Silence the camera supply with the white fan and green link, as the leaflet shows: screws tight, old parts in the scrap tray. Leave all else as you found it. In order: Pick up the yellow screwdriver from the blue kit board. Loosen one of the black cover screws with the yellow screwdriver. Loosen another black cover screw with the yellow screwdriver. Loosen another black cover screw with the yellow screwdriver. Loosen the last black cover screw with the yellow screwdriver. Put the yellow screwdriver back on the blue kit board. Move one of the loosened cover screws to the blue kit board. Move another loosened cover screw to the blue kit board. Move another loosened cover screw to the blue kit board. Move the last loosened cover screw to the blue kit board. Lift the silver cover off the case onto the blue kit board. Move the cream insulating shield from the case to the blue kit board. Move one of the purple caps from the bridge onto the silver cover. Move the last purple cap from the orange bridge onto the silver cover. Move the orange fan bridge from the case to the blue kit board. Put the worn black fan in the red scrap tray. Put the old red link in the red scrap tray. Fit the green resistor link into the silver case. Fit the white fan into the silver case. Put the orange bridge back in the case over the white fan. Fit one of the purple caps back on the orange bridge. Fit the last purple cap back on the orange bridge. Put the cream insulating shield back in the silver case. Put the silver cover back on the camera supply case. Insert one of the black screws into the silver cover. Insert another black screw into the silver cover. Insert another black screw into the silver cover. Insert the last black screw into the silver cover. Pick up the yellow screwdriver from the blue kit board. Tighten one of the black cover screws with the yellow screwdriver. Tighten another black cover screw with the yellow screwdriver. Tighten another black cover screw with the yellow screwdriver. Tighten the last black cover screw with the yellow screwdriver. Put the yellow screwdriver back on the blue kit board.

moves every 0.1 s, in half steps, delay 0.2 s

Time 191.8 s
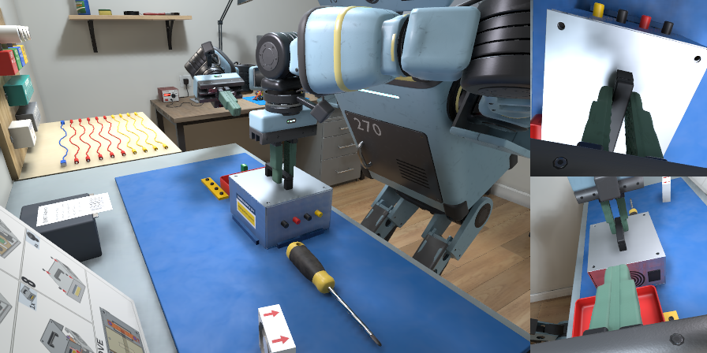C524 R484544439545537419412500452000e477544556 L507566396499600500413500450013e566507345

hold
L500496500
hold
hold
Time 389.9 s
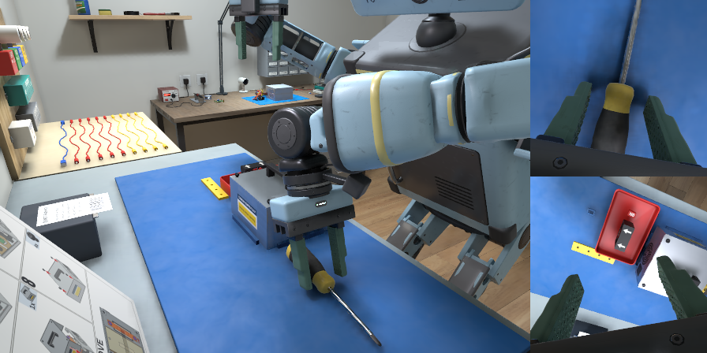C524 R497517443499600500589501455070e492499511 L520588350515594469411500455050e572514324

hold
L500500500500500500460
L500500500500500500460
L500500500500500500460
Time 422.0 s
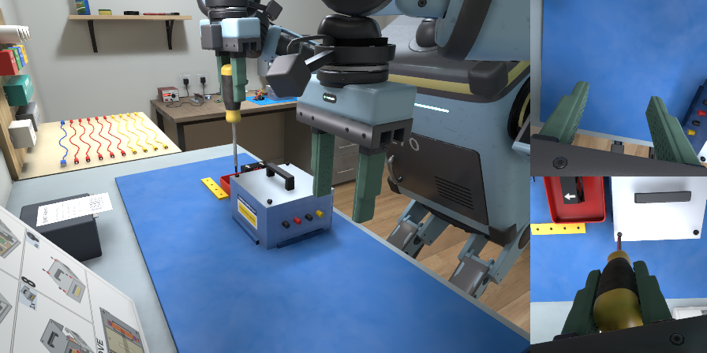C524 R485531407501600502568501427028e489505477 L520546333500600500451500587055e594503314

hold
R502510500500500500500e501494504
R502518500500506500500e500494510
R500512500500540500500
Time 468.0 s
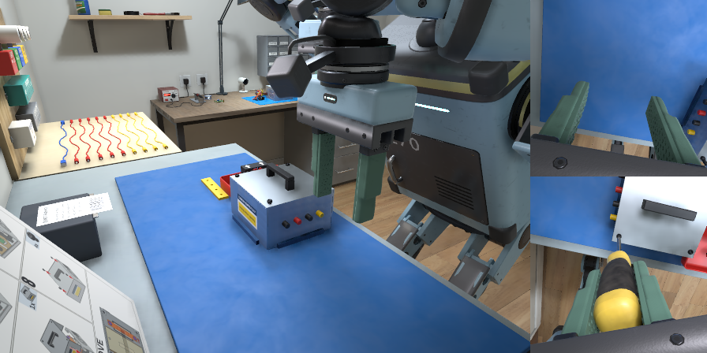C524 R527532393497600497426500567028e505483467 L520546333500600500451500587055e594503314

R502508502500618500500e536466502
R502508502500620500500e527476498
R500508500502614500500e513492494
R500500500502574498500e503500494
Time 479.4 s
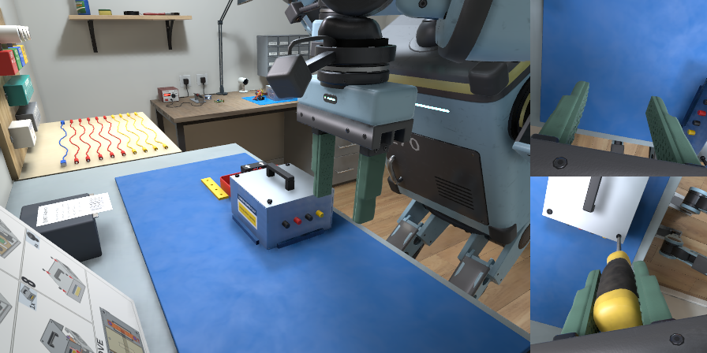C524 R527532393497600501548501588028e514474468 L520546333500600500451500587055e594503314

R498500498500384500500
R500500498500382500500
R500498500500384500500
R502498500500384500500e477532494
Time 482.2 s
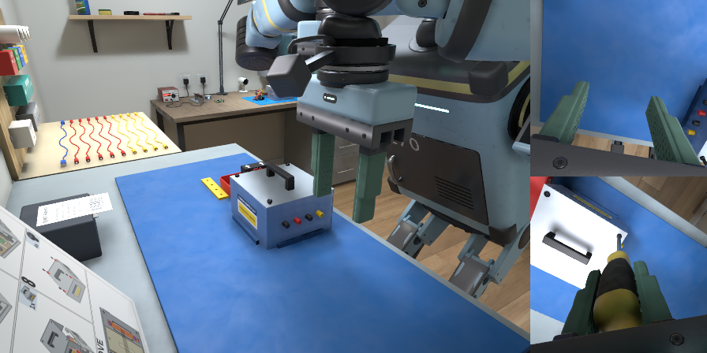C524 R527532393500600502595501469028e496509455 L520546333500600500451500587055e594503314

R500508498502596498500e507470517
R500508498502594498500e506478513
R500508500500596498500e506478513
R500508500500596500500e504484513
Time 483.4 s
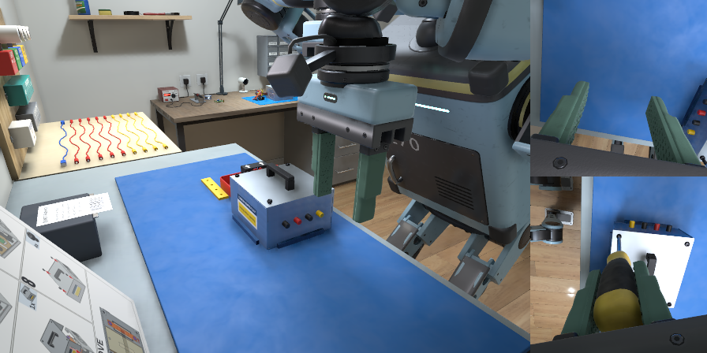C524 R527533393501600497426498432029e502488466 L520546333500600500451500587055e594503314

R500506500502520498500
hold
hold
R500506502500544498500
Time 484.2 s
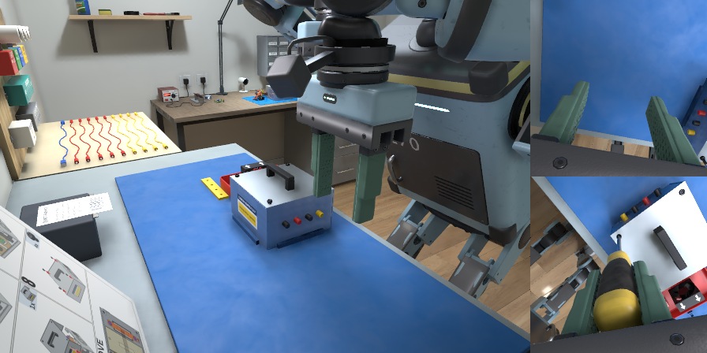C524 R527533393499600496400499500028e503486467 L520546333500600500451500587055e594503314

hold
hold
hold
R502506502500546498500e496506497
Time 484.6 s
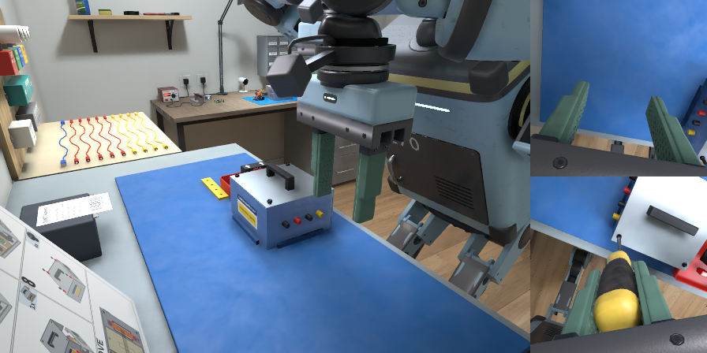C524 R527533393498600497409500542028e503486467 L520546333500600500451500587055e594503314

R502506502500582498500e499504496
R500506500502562498500
hold
hold
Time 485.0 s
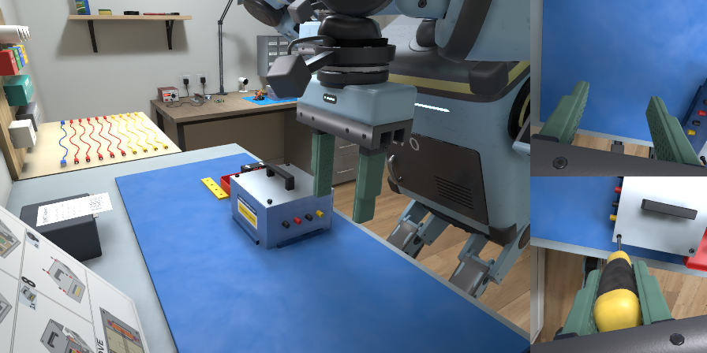C524 R527533393497600497425500566028e503486466 L520546333500600500451500587055e594503314

hold
R502506502500496498500
R502504502500490498500
R500492500502490498500
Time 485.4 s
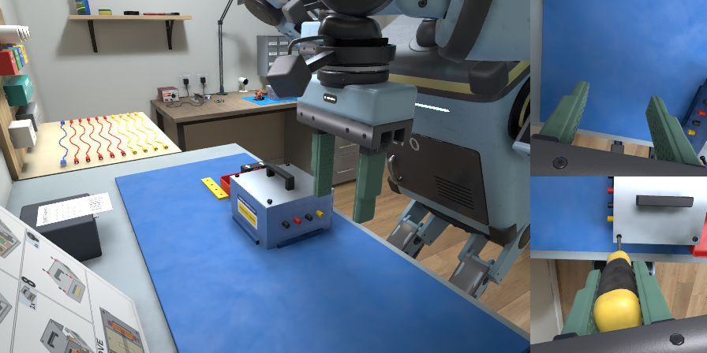C524 R527533393497600497431500573028e504486466 L520546333500600500451500587055e594503314

R500482500
R502482500
hold
hold
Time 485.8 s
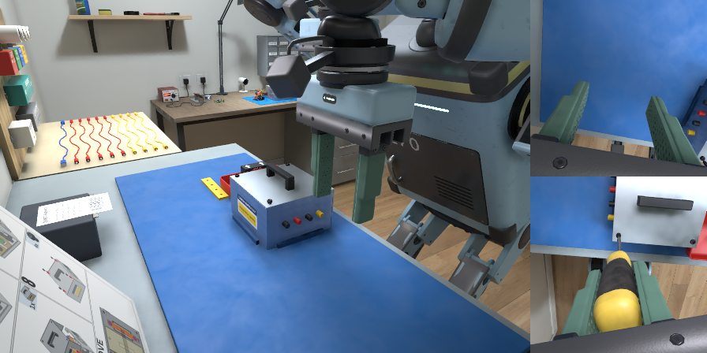C524 R527531393498600498427500569028e504486466 L520546333500600500451500587055e594503314

hold
R496492497500456500500
R493486495500412500500
R487486492500396500500
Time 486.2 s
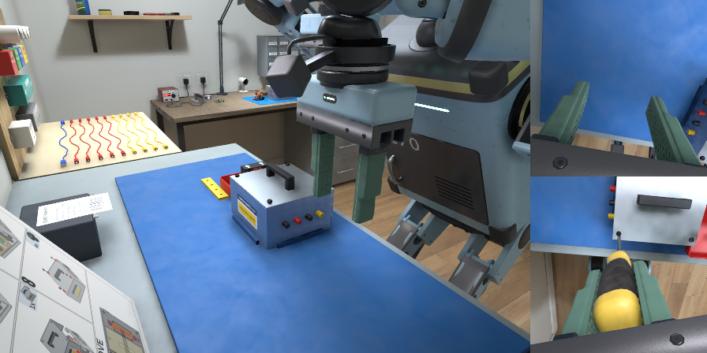C524 R527530393498600498424500566028e504486466 L520546333500600500451500587055e594503314

R480490488500396500500
R474490485500396500500
R470492483500396500500e493526483
R468494483500396500500e497522483
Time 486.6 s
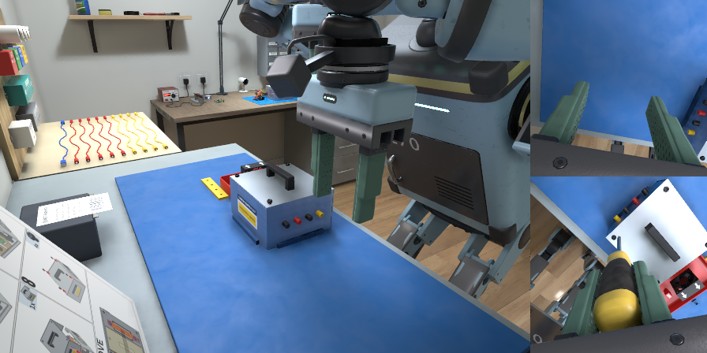C524 R523527391499600497400499493028e501492463 L520546333500600500451500587055e594503314

R467494480500398500500
R465496480500400500500
R465496480500400500500
R467498480500402500500
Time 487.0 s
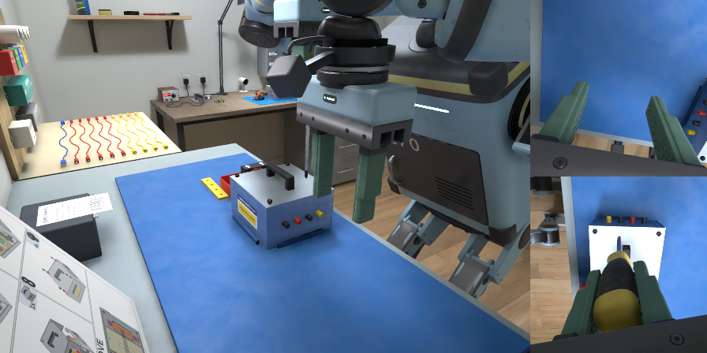C524 R516525387501600498434499425028e500498458 L520546333500600500451500587055e594503314

R466500482500404500500
R468502483500402500500
R468502483498400500500
R472504485500398500500
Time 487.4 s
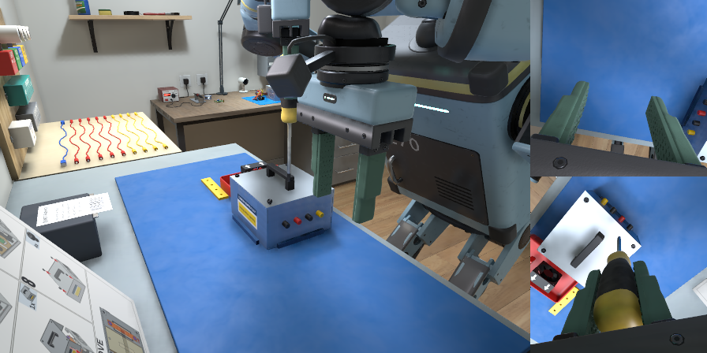C524 R508525382502600500503500400028e501502453 L520546333500600500451500587055e594503314

R476506488500396500500
R484508489500396500500e511488496
R487512494500396500500e509474506
R492510497498418502500e501488506
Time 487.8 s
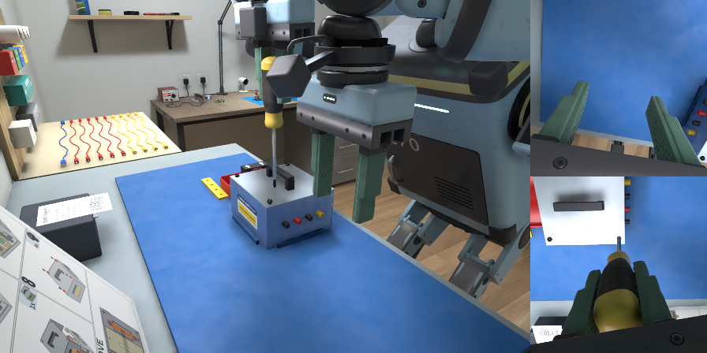C524 R503526379502600502572500431028e503504448 L520546333500600500451500587055e594503314

R496504499498460500500e498500502
hold
hold
R502500500
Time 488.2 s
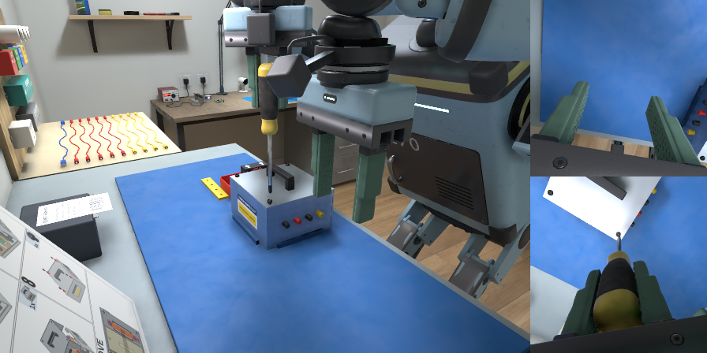C524 R501528379501600502596500471028e503502449 L520546333500600500451500587055e594503314

R500504500
R498514500e497498506
R498520500e496496510
R500522500e495500507
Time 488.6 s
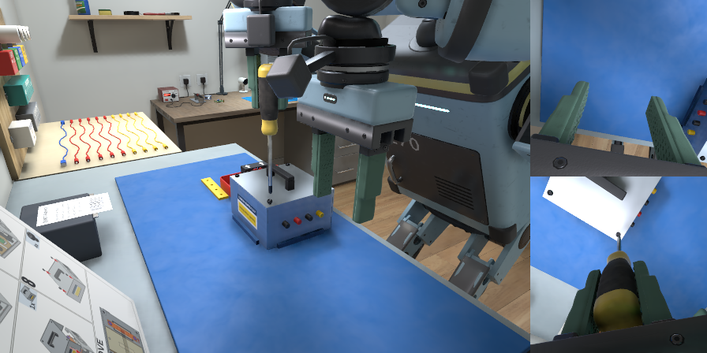C524 R501529379501600502596500471028e503502449 L520546333500600500451500587055e594503314

R502518500500526500500e495500505
R500510500500572500500e497496504
R500510498500604498500e499492506
R500510498502614498500e501492506
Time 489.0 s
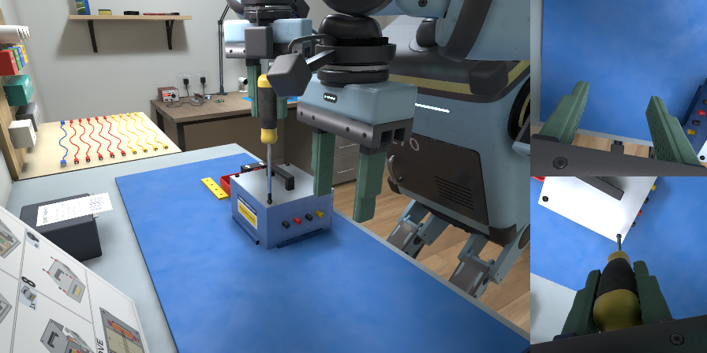C524 R501532379501600502590500457028e502501451 L520546333500600500451500587055e594503314

R500510498502616498500
R500510498500616500500
R500510498500616500500
R500510498500618498500
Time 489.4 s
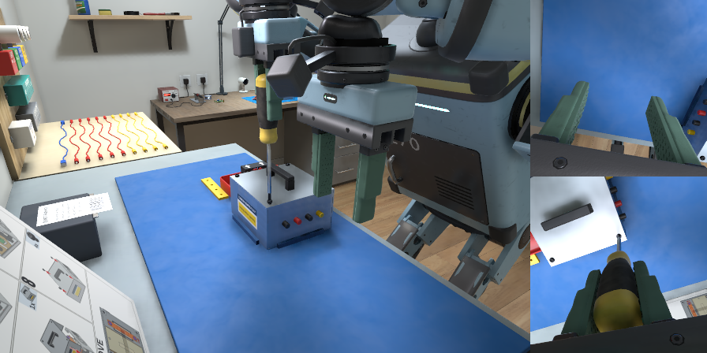C524 R501532379502600500526499404028e503499452 L520546333500600500451500587055e594503314

R500510498500614498500e503484507
R500510498500606500500
R500510498500604500500
R498510498500608498500
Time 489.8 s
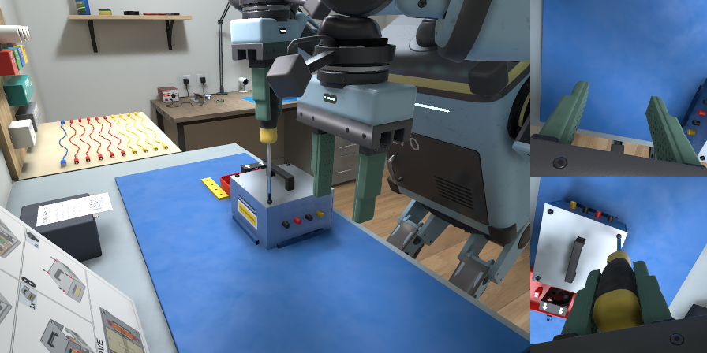C524 R501532378502600497444499417028e503495454 L520546333500600500451500587055e594503314

R498510498500614498500
R500510498500616500500
R500510498502616500500
R500510498502616500500
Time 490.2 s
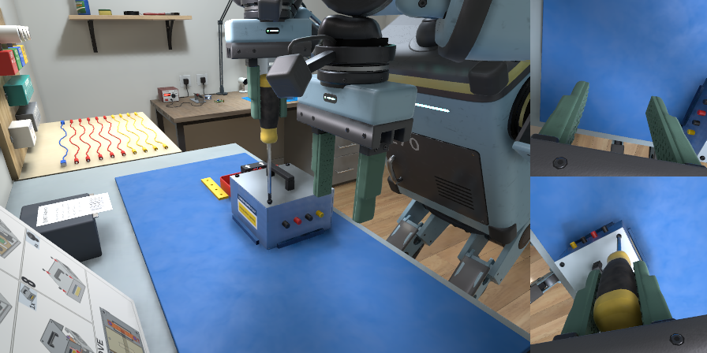C524 R501532378500600496401499486028e505492455 L520546333500600500451500587055e594503314

R500510498500616500500
R500510500500616500500
R498510500500616500500e521480495
R500510500502616500500e524480492
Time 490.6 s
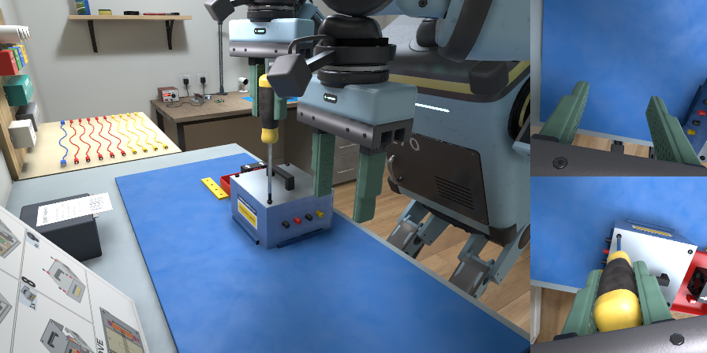C524 R501532378497600497426500567028e508488456 L520546333500600500451500587055e594503314

R500510500502616500500e522484490
R500510500502616500500e522484490
R500510500502616500500e522486490
R500510500502616500500e524486488
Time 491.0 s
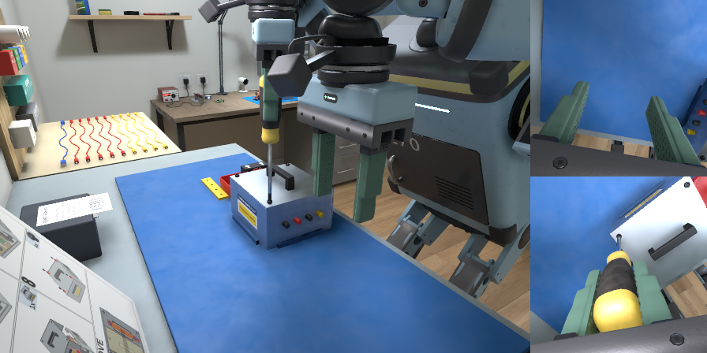C524 R501531379496600499504501600028e513484455 L520546333500600500451500587055e594503314

R500510500502602500500
R500510500502558500500
R500510500502520500500
hold
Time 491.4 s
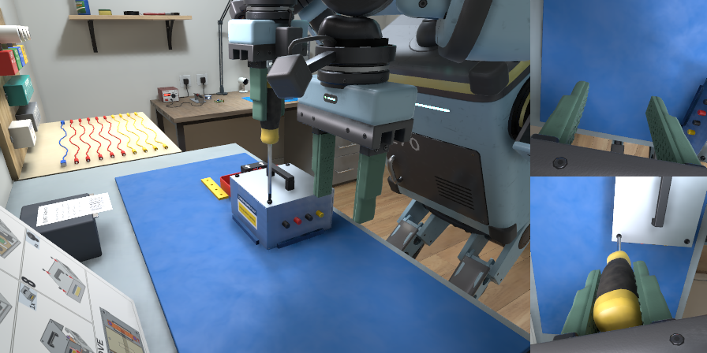C524 R501531379497600501573501569028e517480453 L520546333500600500451500587055e594503314

hold
R500500500
R500492500502490500500e490510500
R500490500500450500500e467526505
R500494500500406498500e464530508
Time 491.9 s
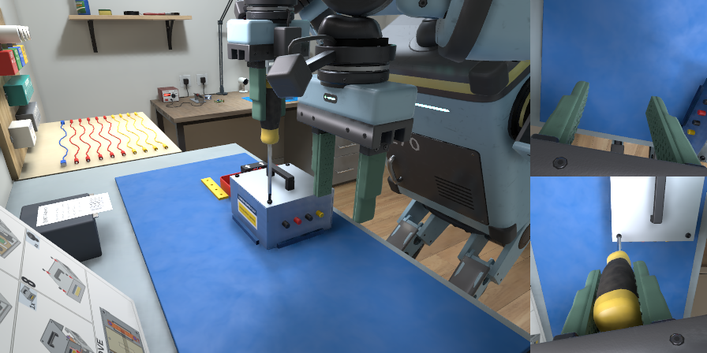C524 R501531379498600502575501566028e518480452 L520546333500600500451500587055e594503314

R498500500500388500500
R500500498500384500500
R502498498500384500500
R500500500498384500500
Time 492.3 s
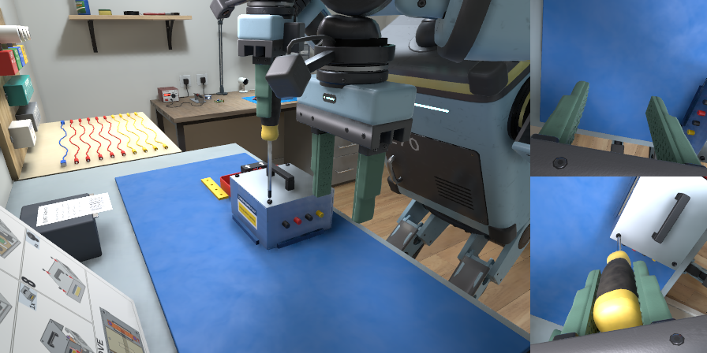C524 R500530379496600501526500597028e512485454 L520546333500600500451500587055e594503314

R500500500500382500500
R500500500500382500500
R500500498500384498500e488516500
R500500500500384498500
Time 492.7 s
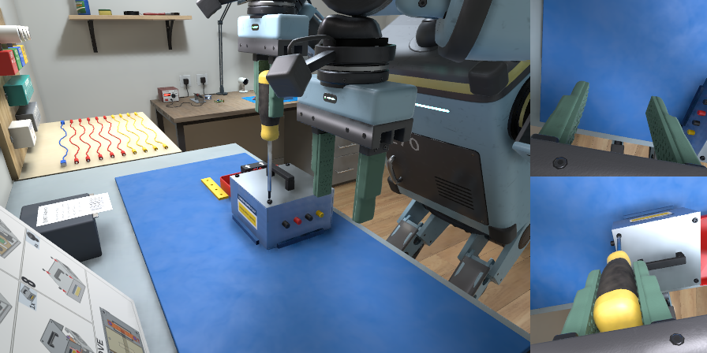C524 R501530378496600498440500580028e507490455 L520546333500600500451500587055e594503314

R502500500500390500500
R500500500500396500500e496508499
R500500500500394500500
R502498498500386500500
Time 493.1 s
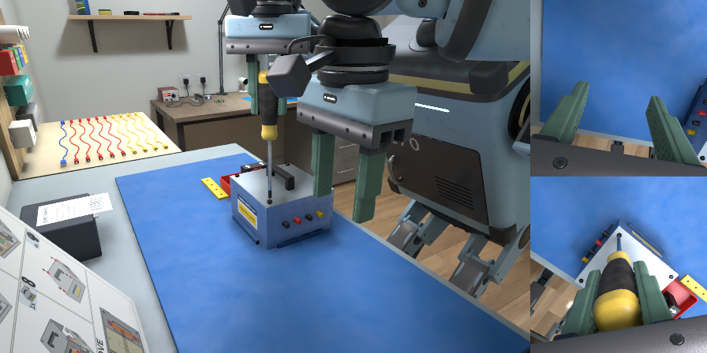C524 R501530378499600497400499506028e504494455 L520546333500600500451500587055e594503314

R500500500500382500500
R500500500500384500500
R502500500500384500500
R502500500500382500500
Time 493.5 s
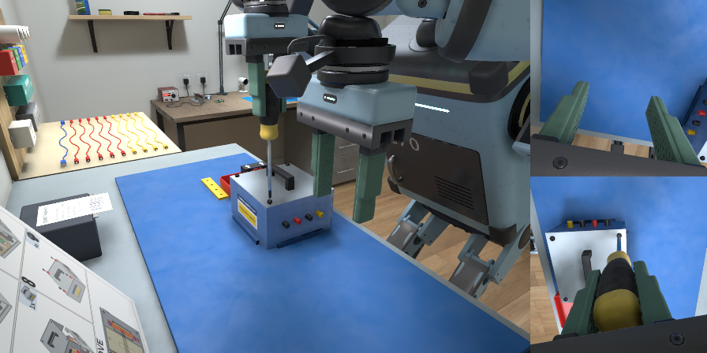C524 R501530378501600497430499429028e503497453 L520546333500600500451500587055e594503314

R500500502500382500500e499510492
R500500502500384498500
R500500502500384500500
R500500500500384500500
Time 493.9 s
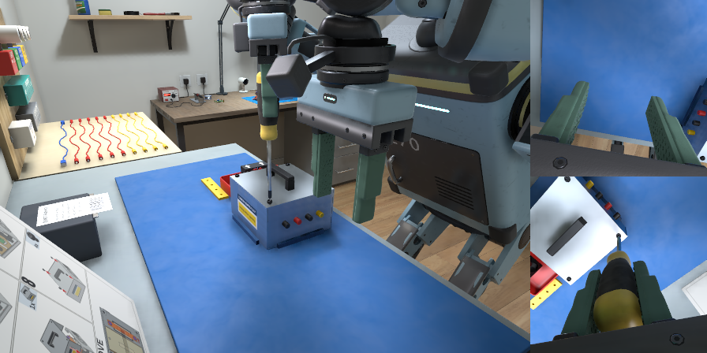C524 R501530378502600499511499401028e502500451 L520546333500600500451500587055e594503314

R500500500500418500500
R500500500500466500500
hold
hold
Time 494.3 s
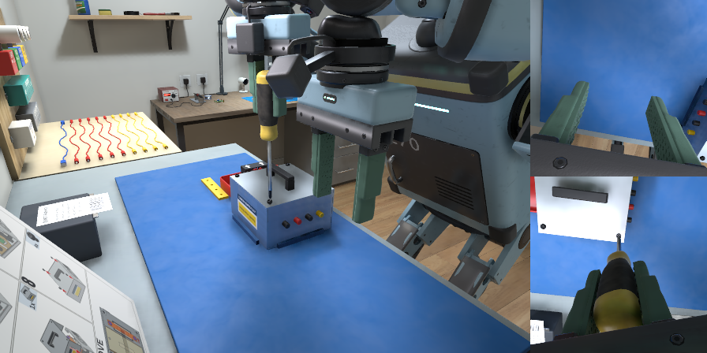C524 R501530379502600502578500437028e502503450 L520546333500600500451500587055e594503314

R500508500500500500500e499494504
R500518500500508500500e497494508
R500514500500550500500e497496508
R500510498500594500500e499494506
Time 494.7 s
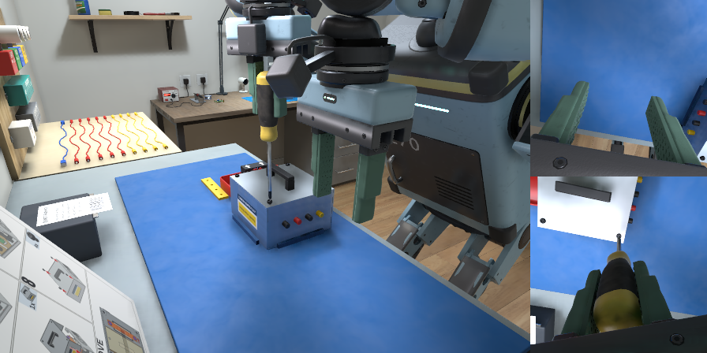C524 R501531379502600502580500440028e502502450 L520546333500600500451500587055e594503314

R500510498500614498500e499492508
R500510498500618498500
R500510498500618500500
R500510498500618500500
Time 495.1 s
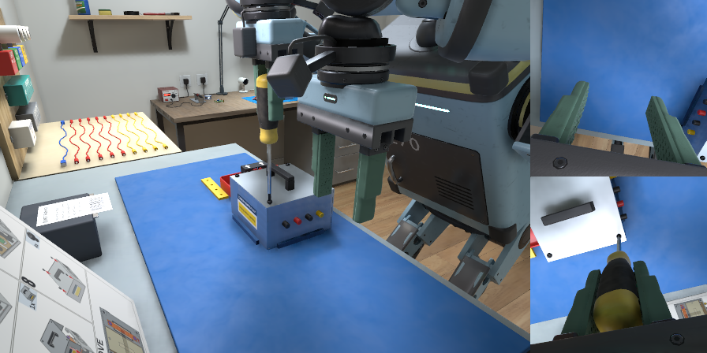C524 R501532379502600500533499406028e502500452 L520546333500600500451500587055e594503314

R498510498500618498500
R498510498500618498500e505482509
R498510498500618500500
R500510498502620500500
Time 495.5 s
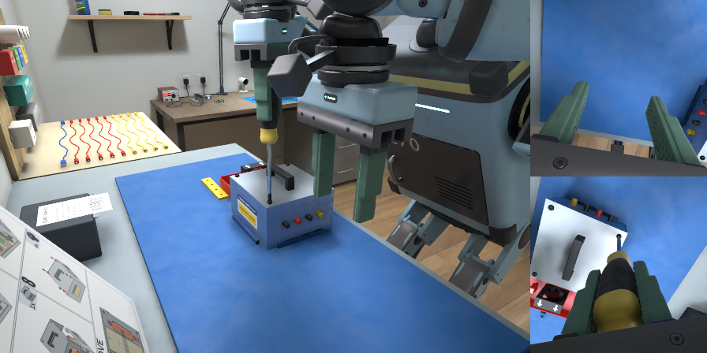C524 R501532378502600497448499415028e503497454 L520546333500600500451500587055e594503314

R498510498500620500500
R498510500500618500500
R498510500500618500500e514478502
R498510500500618500500e518474499
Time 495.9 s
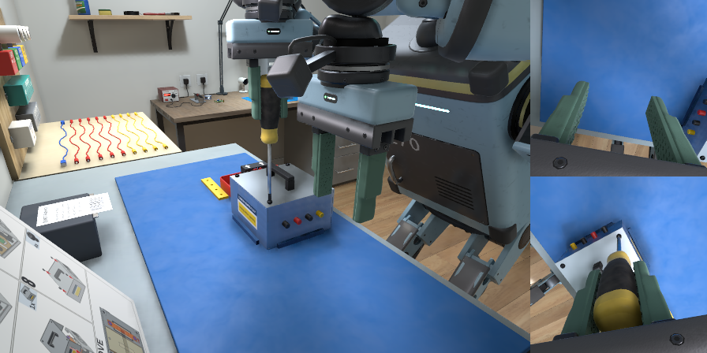C524 R501532378499600496401499488028e505493455 L520546333500600500451500587055e594503314

R500510498502618500500
R500510498502618500500
R500510500502620500500
R500510500500620500500
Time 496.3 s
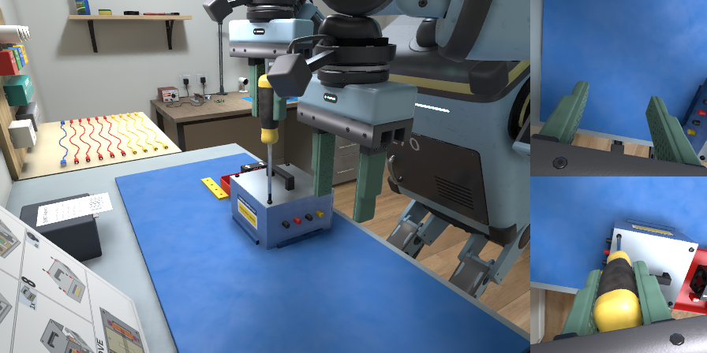C524 R501532378497600497428500569028e508487455 L520546333500600500451500587055e594503314

R500510500500618500500
R500510500502618500500e524484490
R500510500502618500500e528482491
R500508500502610500500
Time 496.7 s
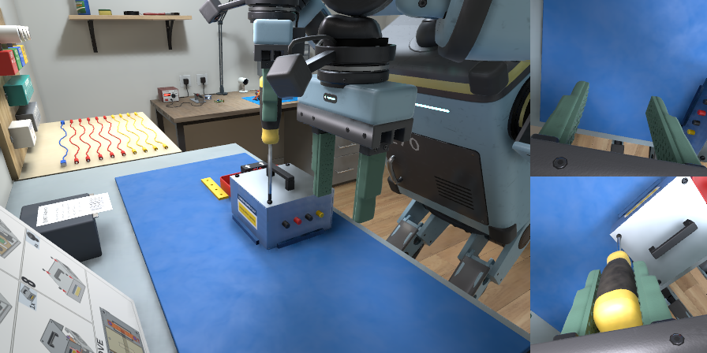C524 R501532379496600500509501600028e513484454 L520546333500600500451500587055e594503314

R500500500500570500500
R500492500500518500500e496504499
R500490500500456500500e465530502
R498494500500406498500e457538505
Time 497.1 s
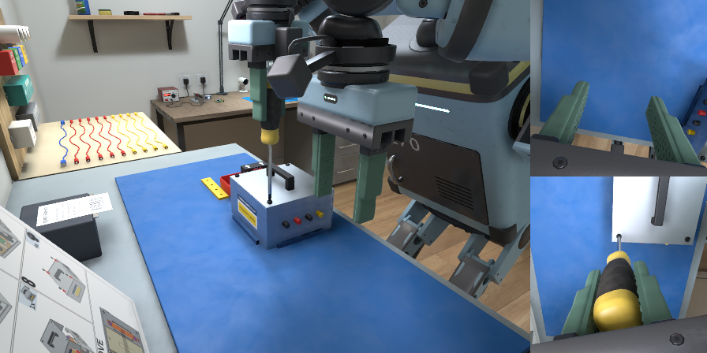C524 R501532379497600502574501567028e517481453 L520546333500600500451500587055e594503314

R498500500500386498500
R500500500500384500500
R500500500500384500500
R500498498500384500500
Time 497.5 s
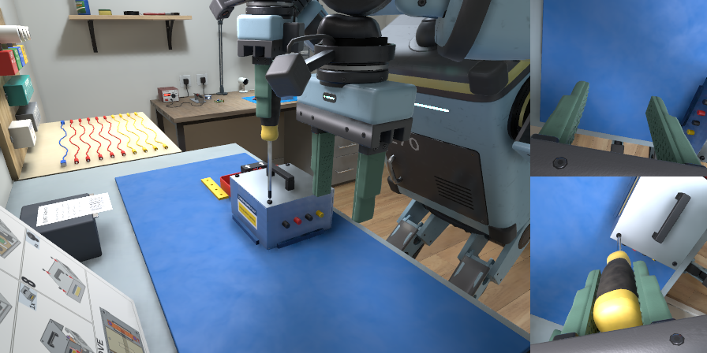C524 R501530378497600501525500597028e510487453 L519546333500600500451500587055e594503314

R500500498500384500500
R500500500500384500500
R500500500498390500500
R500500500498396498500e491510503
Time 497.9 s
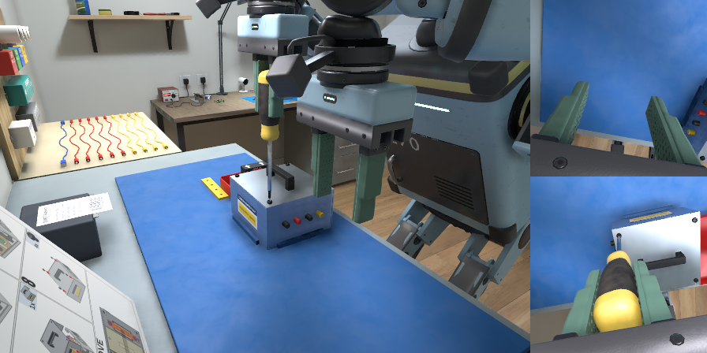C524 R501530378497600498441499581028e506491454 L520546333500600500451500587055e594503314

R502500500500392500500
R502500498500386500500
R500500500500384500500e494512497
R500500500500384500500
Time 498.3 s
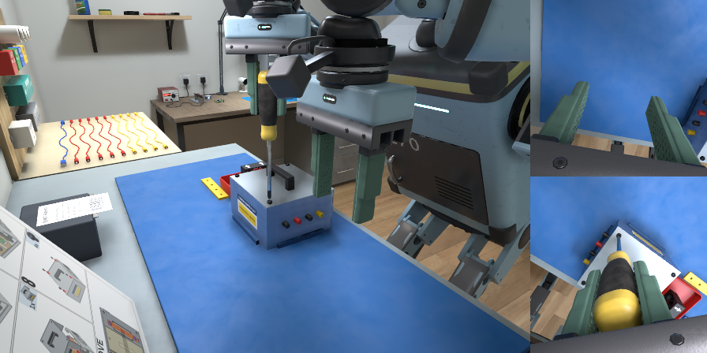C524 R501530378499600496401499510028e504494455 L520546333500600500451500587055e594503314

R500498500500384500500
R502500500500382500500
R502500500500382500500
R500500500500382500500
